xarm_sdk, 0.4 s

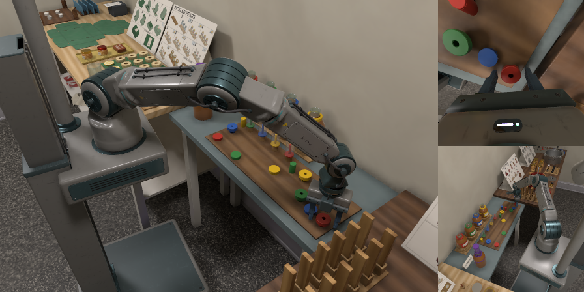R 521 -440 33, 0 0 -100, 61 -79 0, 60. Base. Camera -25 -903 816, 34 72 -61, 90 -44 -2
arm.set_servo_cartesian([521.3, -440.1, 32.8, 179.7, 0.1, 37.7])
arm.set_gripper_position(461)
base.move(0.0, 0.0, 0.0)

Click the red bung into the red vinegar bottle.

arm.set_servo_cartesian([521.2, -440.5, 32.5, 179.7, 0.0, 37.7])
arm.set_gripper_position(234)
base.move(0.1, 0.0, 0.0)
